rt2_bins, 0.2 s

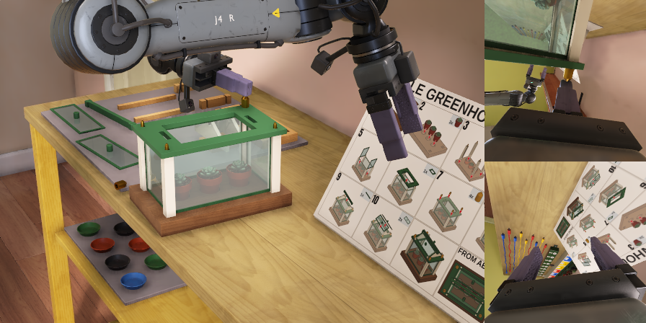R 406 -304 261, 32 -22 -92, 56 83 0, 94. L 265 134 195, 62 -77 -13, 78 63 0, 0. Base. Camera -17 -1251 688, 18 89 -42, 98 -20 0

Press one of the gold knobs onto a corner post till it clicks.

0 128 128 128 128 128 128 0 128 128 126 128 128 128 255 128 128 128
